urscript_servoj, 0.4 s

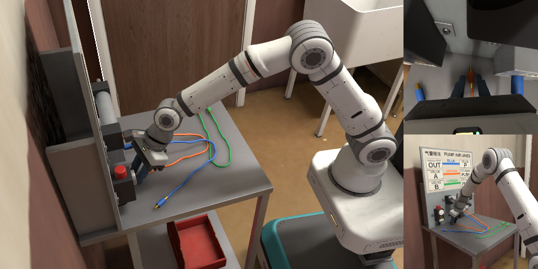R joints 7 34 92 20 27 -44, 738 -47 17, 48 10 -87, 35 -93 9, 27. Torso joints 336. Camera 696 663 840, -15 -71 -69, -98 19 1
servoj([0.1189, 0.5865, 1.6128, 0.3449, 0.4712, -0.7764])
rq_move(193)
set_torso([0.336])

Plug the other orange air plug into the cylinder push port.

servoj([0.1188, 0.5871, 1.6120, 0.3439, 0.4717, -0.7754])
rq_move(255)
